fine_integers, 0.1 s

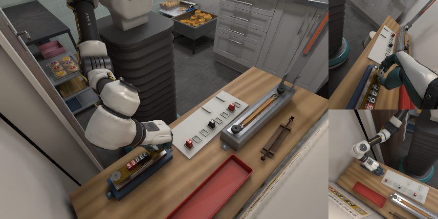R 522 -281 77, 0 0 -100, 4 100 0, 20, tips 15 30 124, 24 65 126, 6 63 125, -10 40 64, -21 39 57. Base. Camera 786 -418 551, -57 38 -73, 63 78 -8
52223,-28061,7728,-602,-31406,-24,1976,1512,2950,12360,2433,6513,12556,591,6339,12470,-975,3996,6371,-2101,3912,5697,0,0,0

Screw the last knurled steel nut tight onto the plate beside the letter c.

52187,-28138,7734,-7249,-30554,-37,476,1612,3950,12160,2316,5831,12392,578,5948,12316,-975,3996,6071,-2001,4012,5497,0,-6,-1
